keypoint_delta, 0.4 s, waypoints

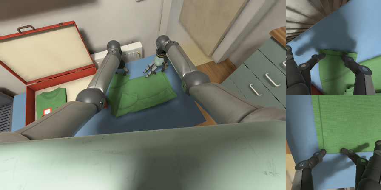R 114 741 548, 1 99 -11, -94 -3 -35, 39, tips 0 -29 144, 23 102 129, 0 28 147, -23 101 131. L -160 741 532, -2 100 0, 97 2 -22, 41, tips 0 30 145, 23 -103 129, 0 -29 147, -23 -102 129. Base. Head -5 64. Camera 760, 0 90 44, 100 0 0

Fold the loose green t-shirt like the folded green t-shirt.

R496504498489501495509501503t500505500i500500500m500493500r500502498 L500504500489500502509499497t500496500i500500500m500506500r500501500
